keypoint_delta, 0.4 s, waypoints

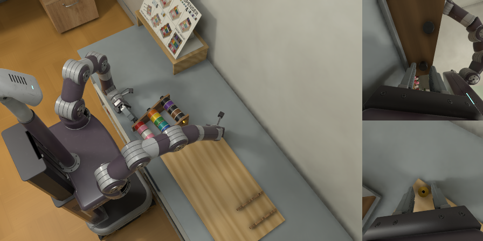R 213 1502 676, 12 87 48, 98 -2 -20, 43. L -218 1490 728, 64 7 -76, -26 -91 -31, 35. Base. Camera 1548, 2 90 43, 100 -2 0

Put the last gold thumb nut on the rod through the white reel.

R498519501541499493463500509 L512501486518495515479504483 B500500500
